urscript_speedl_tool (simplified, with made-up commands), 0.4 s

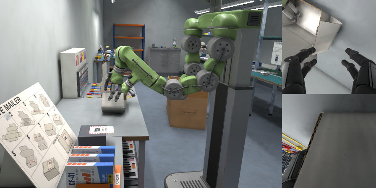R -182 454 1546, -68 72 13, -3 15 -99, 5, tips 19 -13 142, 18 8 139, -18 6 141, -18 -14 145. L -161 334 1249, -32 90 29, 35 40 -85, 79, tips 18 51 147, 18 -44 147, -18 -42 147, -18 45 147. Base. Camera 478, 1 26 97, 100 -3 0

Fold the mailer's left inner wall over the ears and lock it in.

right: speedl(in_tool([0.000, 0.000, 0.000, 0.00, 0.00, 0.00]), a=5)
right: rq_move(255)
right: set_thumb([0.000, 0.000, 0.000])
right: set_index([0.000, 0.000, 0.000])
right: set_middle([0.000, 0.000, 0.000])
right: set_ring([0.000, 0.000, 0.000])
left: speedl(in_tool([0.003, 0.050, 0.055, 0.09, -0.28, -0.53]), a=5)
left: rq_move(143)
left: set_thumb([0.000, -0.027, 0.000])
left: set_index([0.000, 0.018, 0.000])
left: set_middle([0.000, 0.015, 0.000])
left: set_ring([0.000, -0.021, 0.000])
set_base([0.000, 0.000, 0.000])
